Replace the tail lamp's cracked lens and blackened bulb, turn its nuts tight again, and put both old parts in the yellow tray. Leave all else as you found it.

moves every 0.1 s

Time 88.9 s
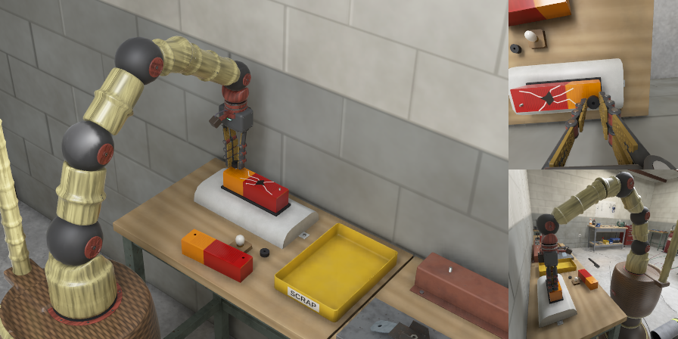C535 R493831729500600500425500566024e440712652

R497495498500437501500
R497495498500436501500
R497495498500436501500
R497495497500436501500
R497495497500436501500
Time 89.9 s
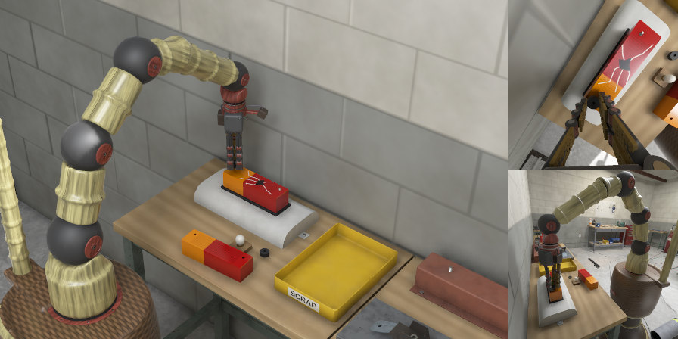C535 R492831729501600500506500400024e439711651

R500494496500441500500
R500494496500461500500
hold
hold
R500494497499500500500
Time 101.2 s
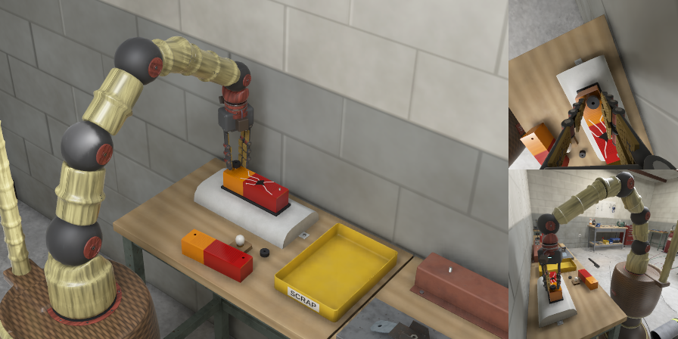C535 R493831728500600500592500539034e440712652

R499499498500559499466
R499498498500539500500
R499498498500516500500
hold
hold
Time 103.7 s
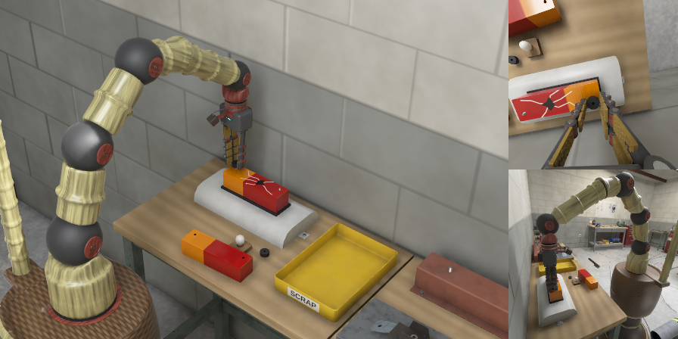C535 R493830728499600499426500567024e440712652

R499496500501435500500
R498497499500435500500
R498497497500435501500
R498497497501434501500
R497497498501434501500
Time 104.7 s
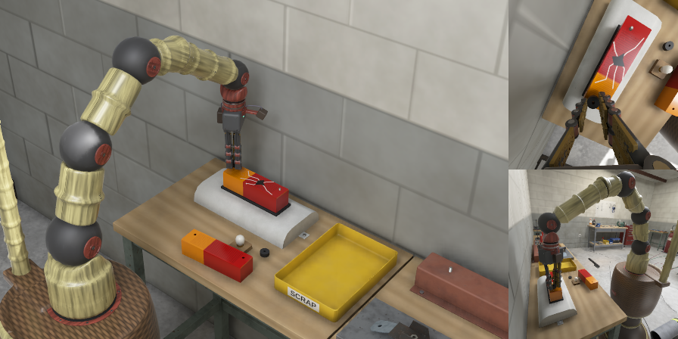C535 R492830728500600500495500400023e439711651

R501498498500440500500
R500498498500461500500
hold
hold
hold
R500498499500500500510
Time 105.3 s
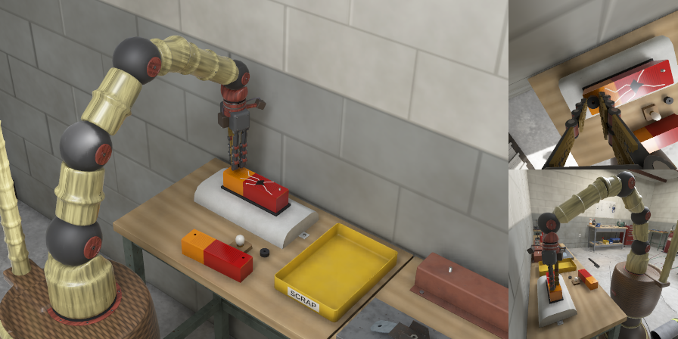C535 R493830728500600500549500413023e439711651

hold
hold
Re503497505
hold
hold
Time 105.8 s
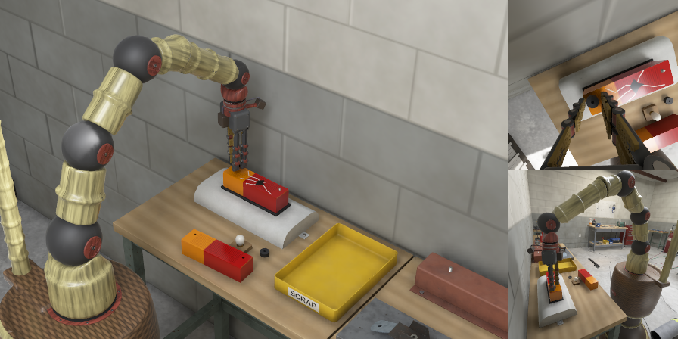C535 R493830728500600500549500413034e440711652

hold
hold
R499499498500525500500
R499499499500550500500
R499499499500562500500
R500498500500563499500
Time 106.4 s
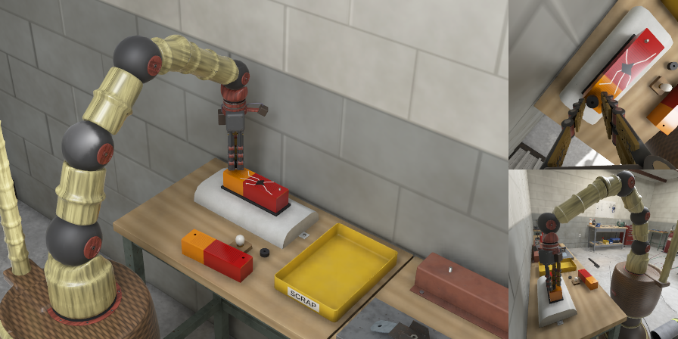C535 R492830728500600500497500400034e440711652

R500499499500564499500
R500499500500564499500
R500499499500563500500
R500498499500563500500
R501499499500564500500
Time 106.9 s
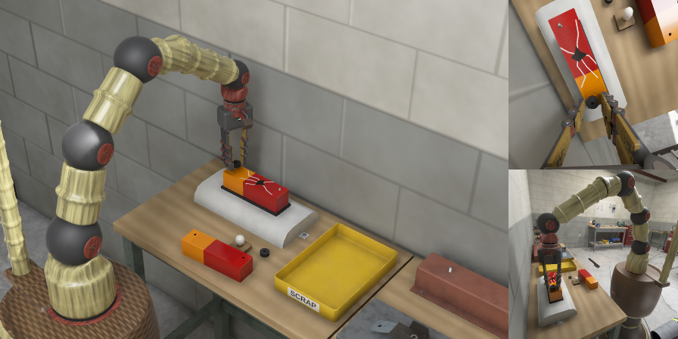C535 R492830729500600499408500460034e440711652

R501499499500564500500
R500499499500564500500
R500499499500563499500
R500499498500563499500
R501499498500563500500
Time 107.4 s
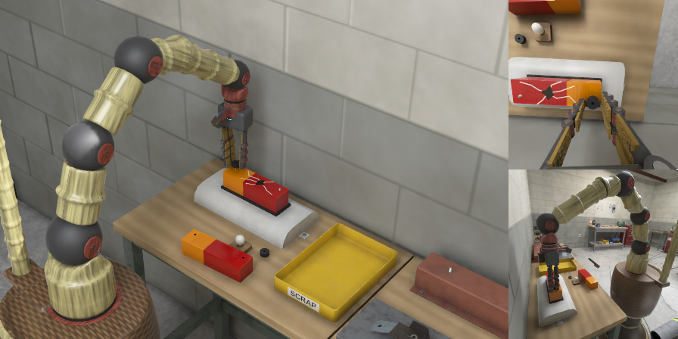C535 R493830729500600500424500565034e440711652

R501498498500564500500
R501499498500564500500
R500499498500564500500
R500499498500563500500
R500498498500563500500
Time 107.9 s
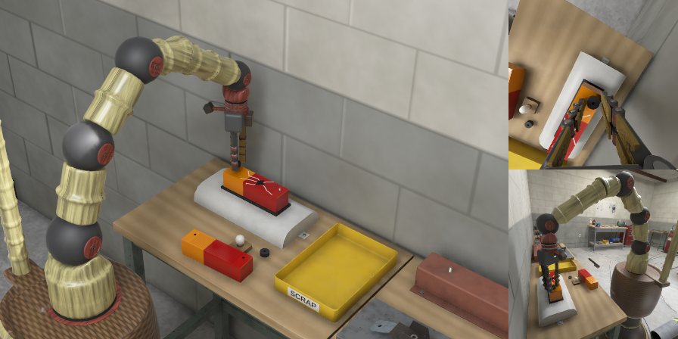C535 R493830729499600500526500597034e440712652

R500498497500564499500
R500499497500564499500
R499499498500563500500
R499499498500563500500
R499498498500560500466
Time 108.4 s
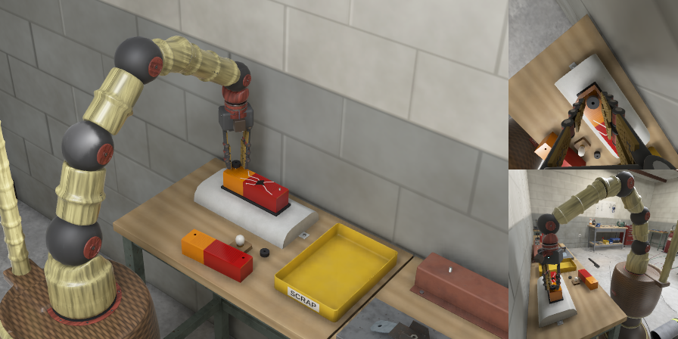C535 R493831728500600500596500529034e440711652

R499498498500539500500
hold
hold
R500499499500500500500
hold
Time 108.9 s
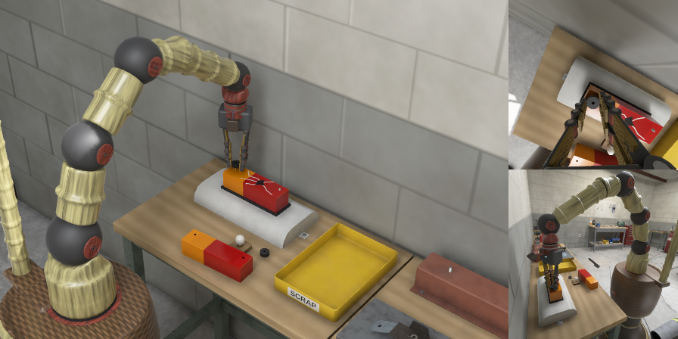C535 R493831728500600500599500484025e440711652

hold
hold
hold
hold
hold
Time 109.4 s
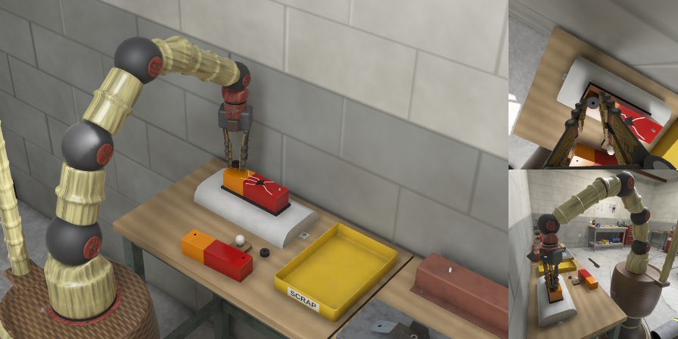C535 R493831728500600500599500484024e440711652

hold
R501498499500475500500
R501498499500450500500
R501498499501438500500
R500498500501437500500
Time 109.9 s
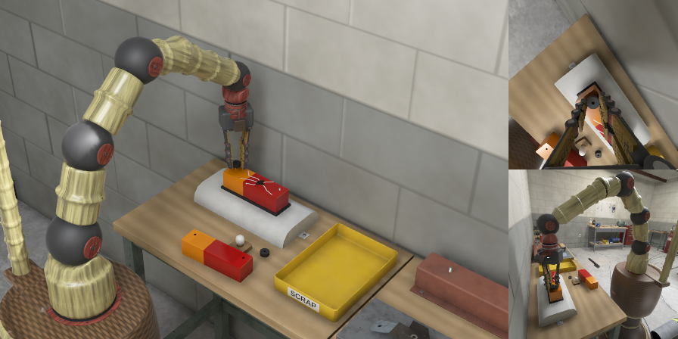C535 R493831728500600500592500538024e440711652

R500498500501437500500
R500497500500436500500
R500497500500436501500
R500497500500436501500
R499498499501437501500
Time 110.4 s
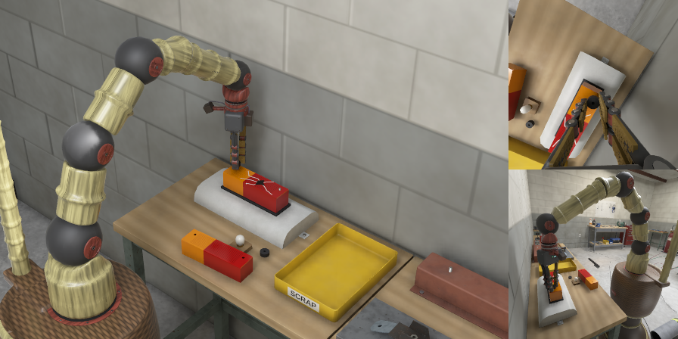C535 R493830729500600499505501600024e440712652

R499498499501437500500
R499498499501437500500
R498498499500436500500
R498498499500436501500
R498497498500436501500
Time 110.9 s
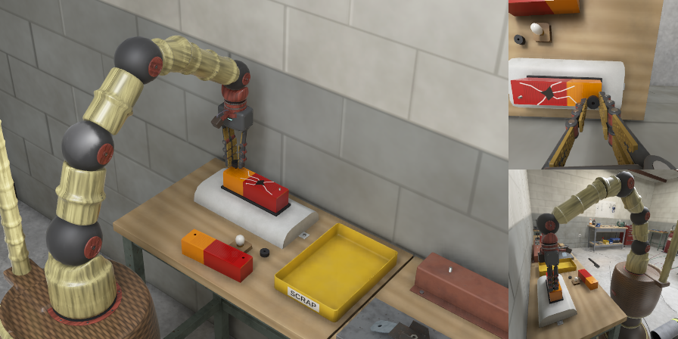C535 R493830729500600500412500548024e440712652

R498497498500437501500
R499497497500437500500
R500498498500436500500
R500498498500436500500
R500498498500437500500
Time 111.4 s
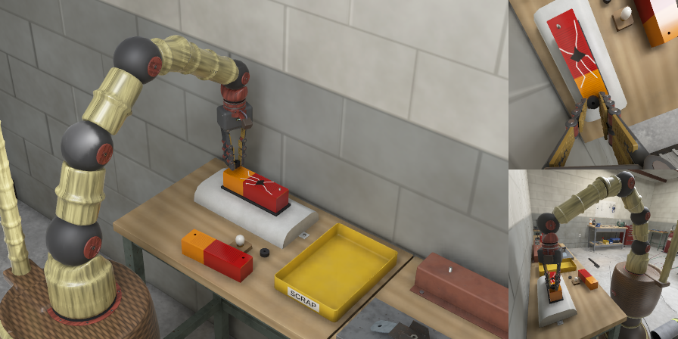C535 R492830729500600499419500442024e440711652

R500497498501437500500
R500497498501436501500
R500498497500436501500
R500498498500436500500
R500498498501441500500
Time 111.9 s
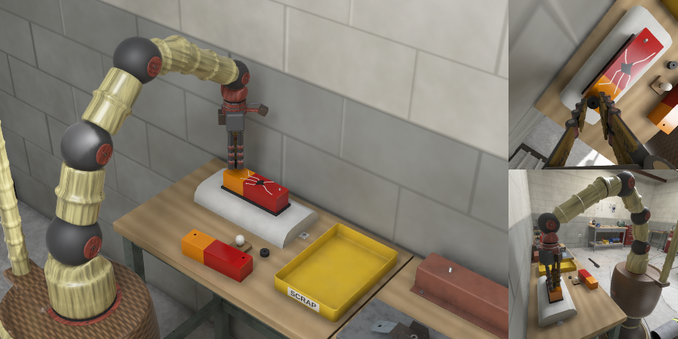C535 R492830728500600500506500400024e439711652

R500497498501462500500
R500498498500484500500
hold
R500499499
hold
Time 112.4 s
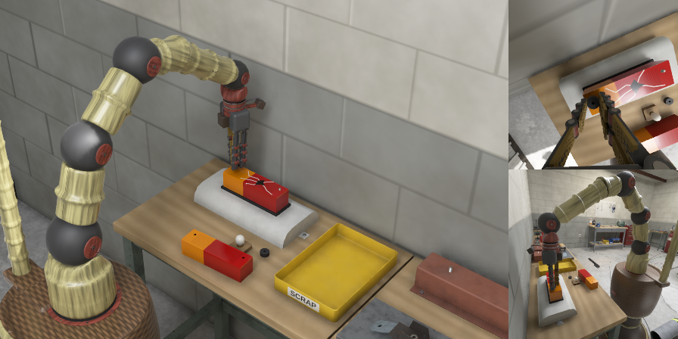C535 R493829728501600500550500413024e439711651

hold
R500498498500500500510
hold
hold
hold
hold
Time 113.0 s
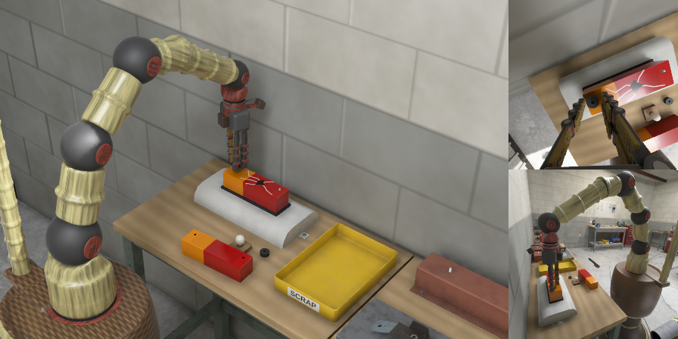C535 R493830728501600500550500413034e439711651

hold
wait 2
R500498499500525500500
R499499499500550500500
R499499499500563500500
R499499499500564499500
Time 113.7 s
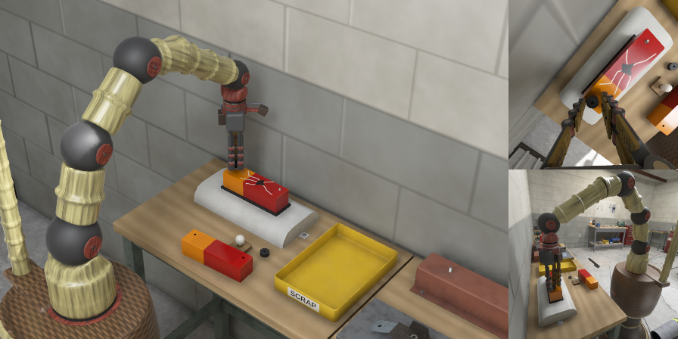C535 R492830728500600500497500400034e439711652

R500498500500564499500
R500498500500563500500
R500499500500563500500
R501499499500564500500
R501499499500564499500
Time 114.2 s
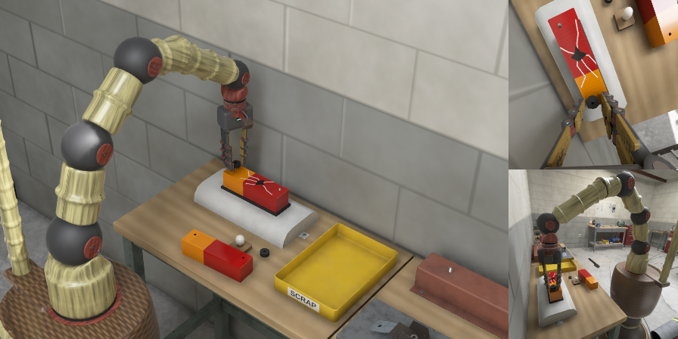C535 R492830729500600499408500460034e440712652

R501498499500564499500
R500499499500563500500
R500499499500563500500
R501499498500564500500
R501498498500564500500
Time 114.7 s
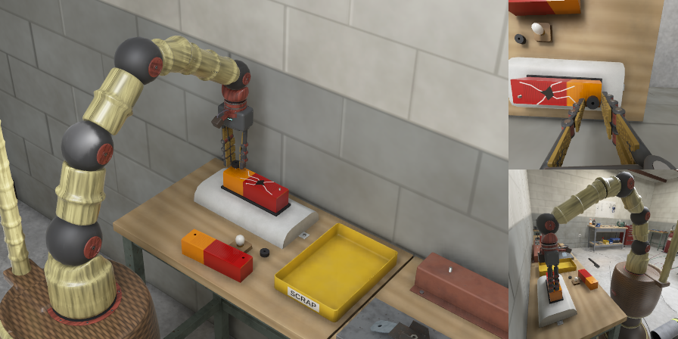C535 R493830729500600500424500565034e440712652

R501498498500563500500
R500499498500563499500
R500499498500564499500
R500499498500564500500
R500498498500563500500
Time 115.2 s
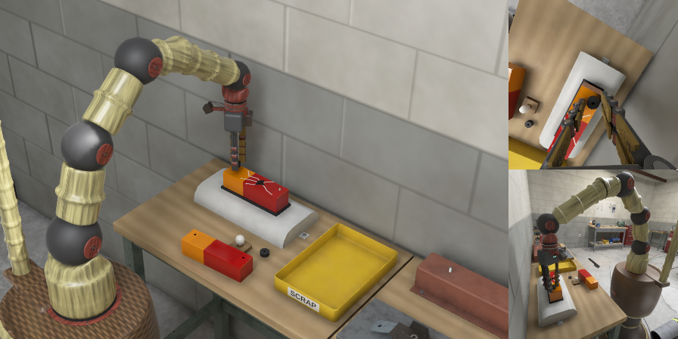C535 R493830729500600500526500596034e440712652

R500499498500563500500
R500499498500564500500
R500499498500564500500
R499499498500563499500
R499499498500559499466
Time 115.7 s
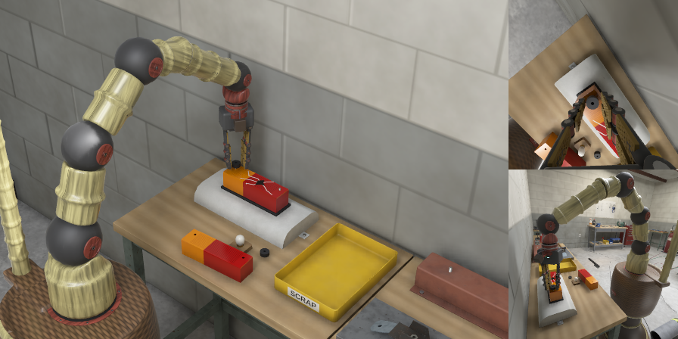C535 R493831728500600500598500518034e440712652

R499498498500539500500
R500498498500516500500
hold
hold
hold
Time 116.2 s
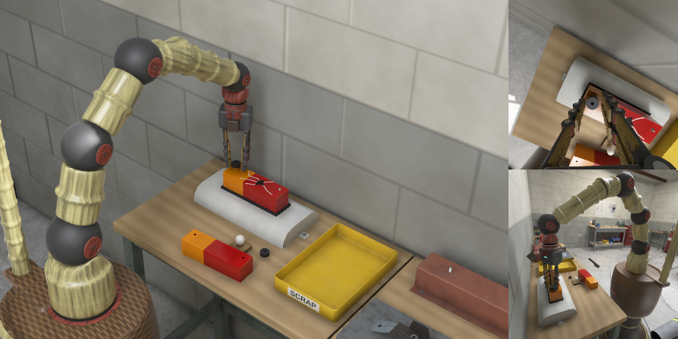C535 R493831728500600500599500484034e440712652

hold
hold
hold
hold
hold
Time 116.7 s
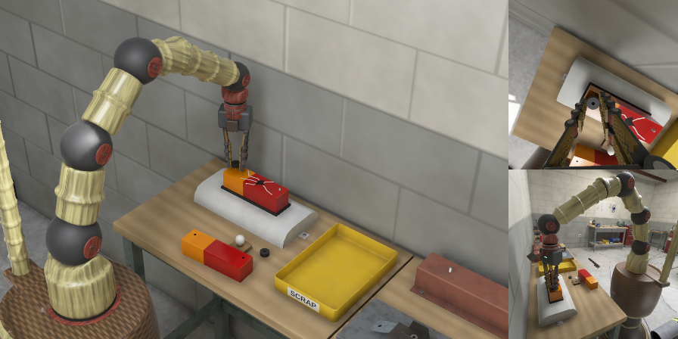C535 R493831728500600500599500484025e440712652

hold
hold
hold
hold
hold
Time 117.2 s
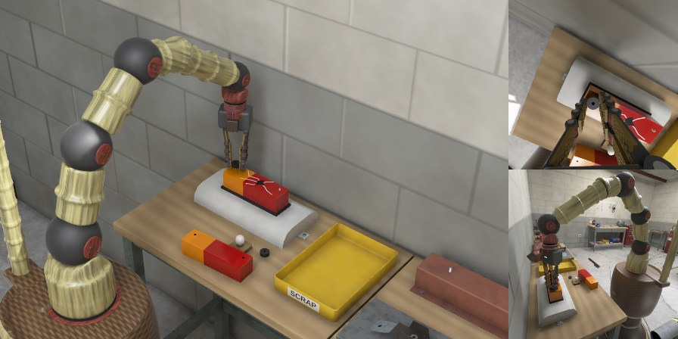C535 R493831728500600500599500484025e440712652

R501498498500475500500
R501497499500450500500
R501497498500436500500
R502497498501435500500
R501497499501435500500
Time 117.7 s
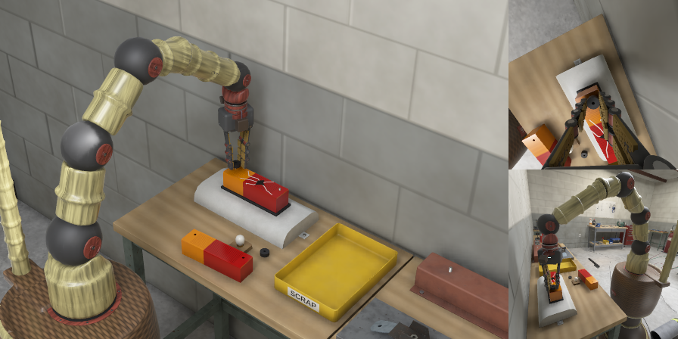C535 R493831728500600500583500556025e440712652

R500497500500434500500
R500497500500434500500
R501497500500435501500
R499497500501435501500
R499497500501434500500
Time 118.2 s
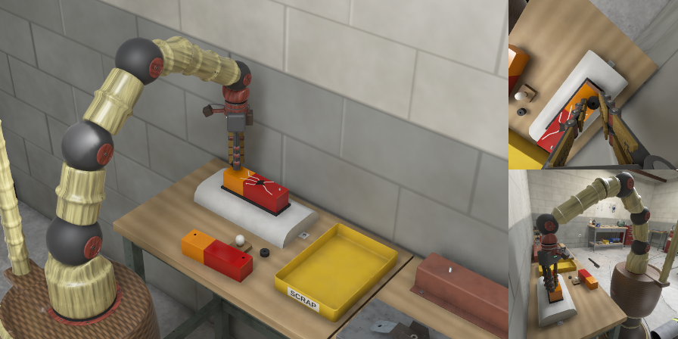C535 R493831728499600500484500599024e440712652

R500496500501435500500
R499496500500435500500
R498496499500435501500
R499496500501435501500
R498497499501435501500
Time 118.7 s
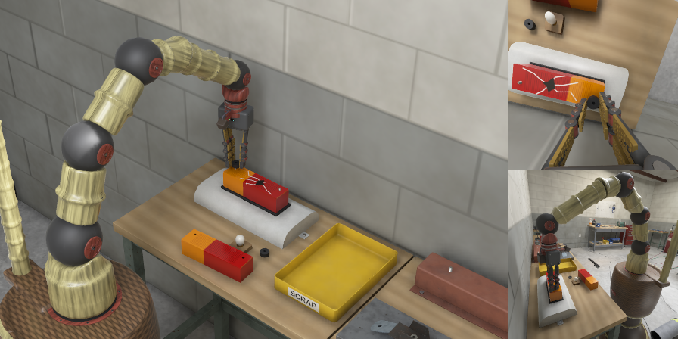C535 R493830729500600499404500529024e440712652

R498497497501435500500
R499497497500435500500
R499498497500436500500
R500498498500436500500
R500499498500437500500
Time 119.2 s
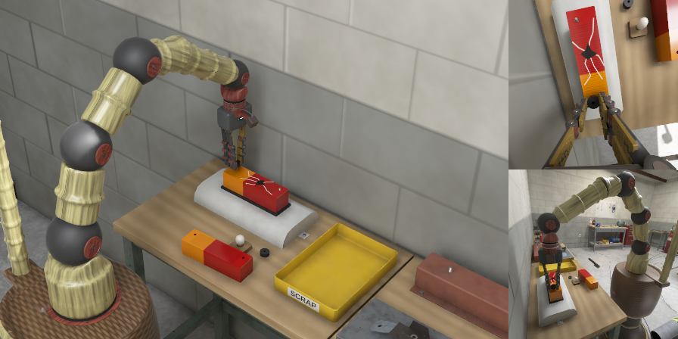C535 R492830729500600500434500425023e439711652

R500498498500437500500
R500498498500436501500
R500498498500436501500
R500498498501441500500
R500498498501462500500
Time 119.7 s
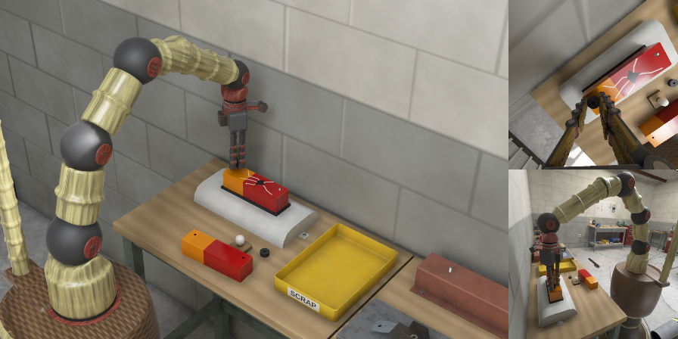C535 R493830728500600500528500404023e439711651

R500497498500484500500
R500498498
hold
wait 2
R500498498500500500510
hold
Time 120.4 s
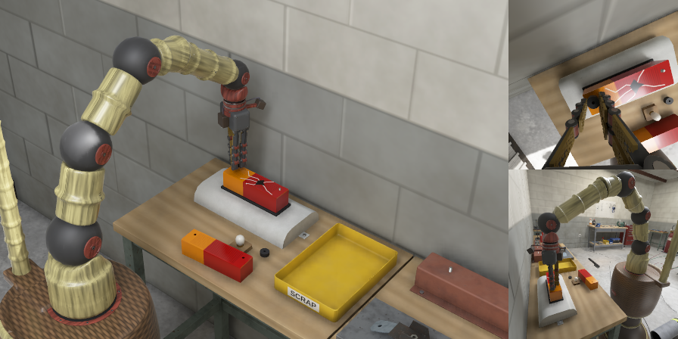C535 R493829728500600500550499413023e439711651

hold
hold
hold
R500498499
hold
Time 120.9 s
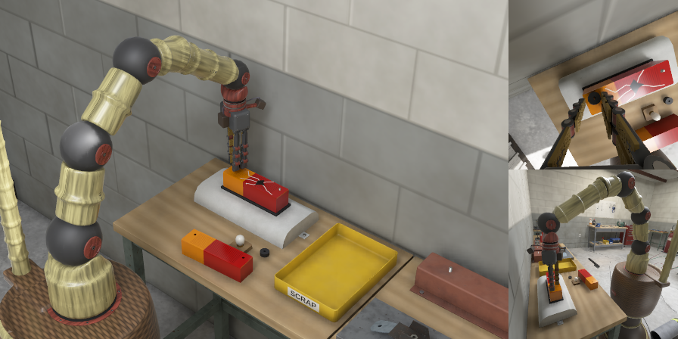C535 R493829728500600500550499413034e439711651

hold
hold
hold
R500499499501525500500
R499499499501550500500
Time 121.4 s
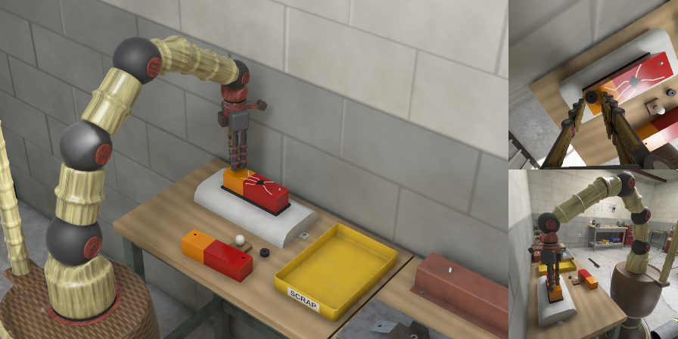C535 R493830728500600500529500404034e439711651

R499499499500563500500
R500498499499563500500
R500499500499564499500
R500499500500564499500
R500499499500564499500
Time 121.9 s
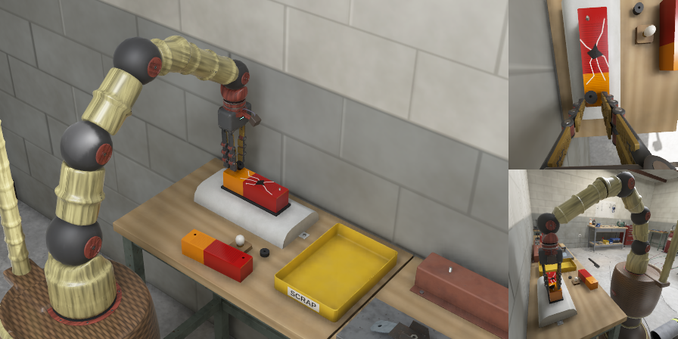C535 R492830729500600499427500432034e439712652

R501498499500563500500
R501499499500563500500
R501499499500563500500
R500499499500564500500
R500498499500564499500
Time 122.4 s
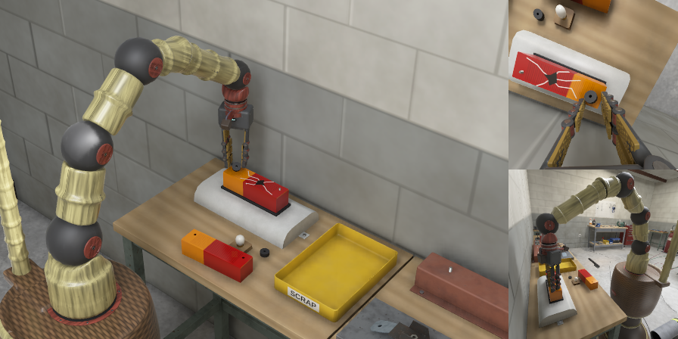C535 R493830729500600500407500537034e440712652

R500498498500564499500
R500499498500563500500
R501499498500563500500
R501499498500564500500
R501498498500564500500
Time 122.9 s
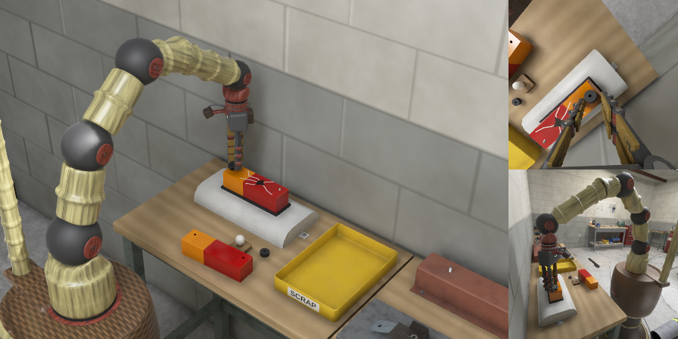C535 R493830729499600500493500600034e440712652

R500498497500563500500
R500499498500563499500
R499499498500564499500
R499499498500564499500
R500498498500563500500
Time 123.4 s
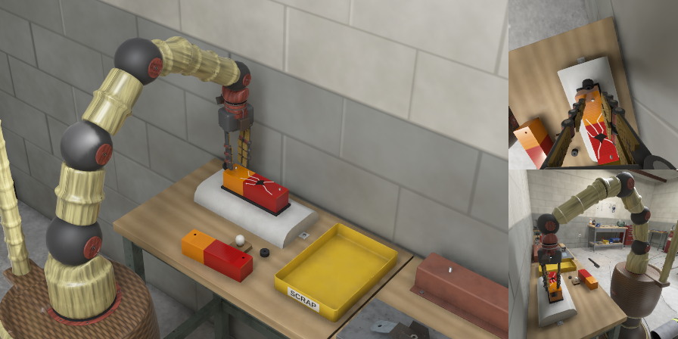C535 R493831728500600500581500559034e440712652

R500499498500563500500
R500499498500560500466
R499499498500539499500
hold
R499498499500502500500
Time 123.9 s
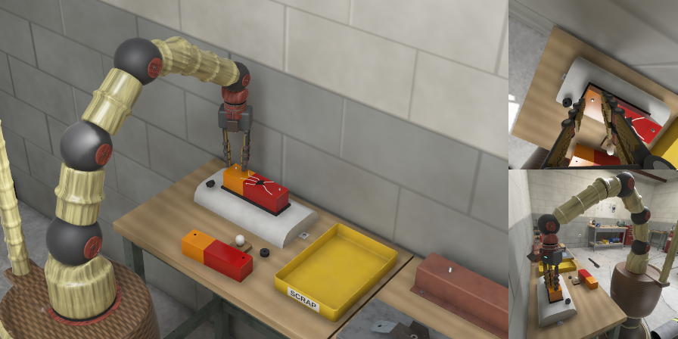C535 R493831728500600500599500484032e440712652

hold
Re504497505
hold
R500498498
hold
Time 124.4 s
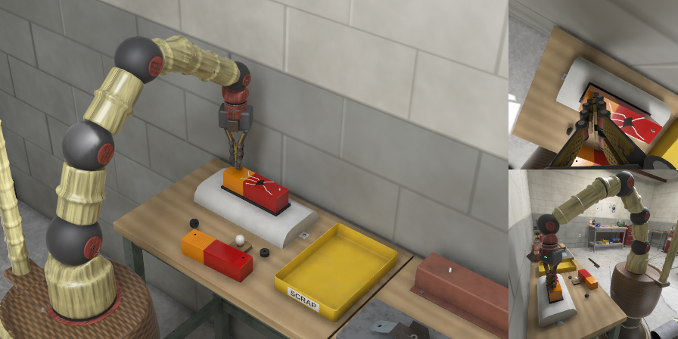C535 R493831728500600500599500484000e440711652

hold
hold
hold
hold
hold
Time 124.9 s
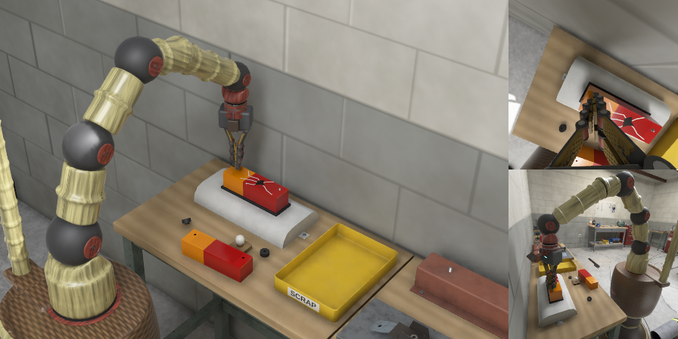C535 R493831728500600500599500484000e440711652

hold
hold
hold
hold
R500498499501500500540
R499494498500499500540
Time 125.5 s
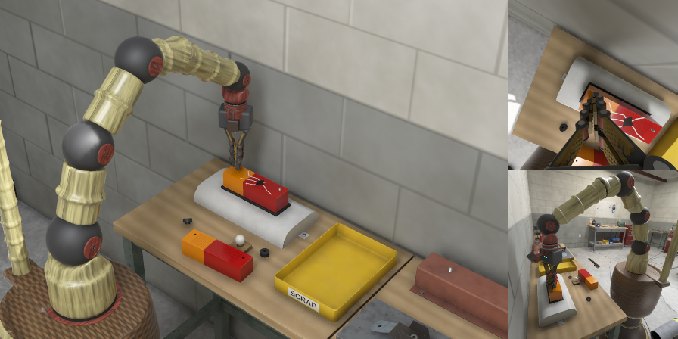C535 R493831728500600500599500484000e440711652

R497490496500498500540
R490487491499496500540
R480487483497493500540
R467490473494491499540
R457497466492491499536
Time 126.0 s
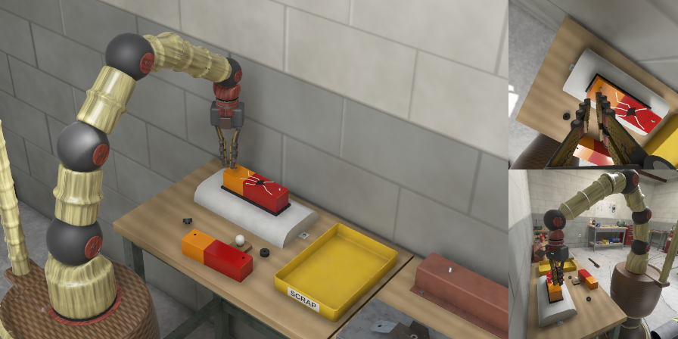C535 R486826722501600496600499493015e434706647

R452510463491491500500
R453521463491491501500
R458534466491491501500
R464540470491491501500
R473540476492493501500
